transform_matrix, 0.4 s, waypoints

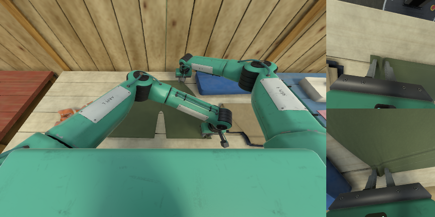R 770 -147 817, 21 -1 -98, 1 100 0, 24. L 329 -252 815, 0 0 -100, 1 100 0, 24. Base. Head 0 58. Camera 124 -2 1437, 53 0 -85, 0 -100 0
right matrix: -0.978 0.013 0.208 0.770 0.012 1.000 -0.007 -0.147 -0.208 -0.004 -0.978 0.817; gripper: 0.024
left matrix: -1.000 0.011 -0.002 0.329 0.011 1.000 -0.004 -0.252 0.002 -0.004 -1.000 0.815; gripper: 0.024
base: 0.000 0.000 0.000
head: 0.000 1.011

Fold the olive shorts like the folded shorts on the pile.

right matrix: -0.979 0.013 0.205 0.770 0.013 1.000 -0.003 -0.140 -0.205 0.000 -0.979 0.813; gripper: 0.011
left matrix: -1.000 -0.001 -0.002 0.329 -0.001 1.000 0.001 -0.245 0.002 0.001 -1.000 0.812; gripper: 0.011
base: 0.000 0.000 0.001
head: -0.010 0.994
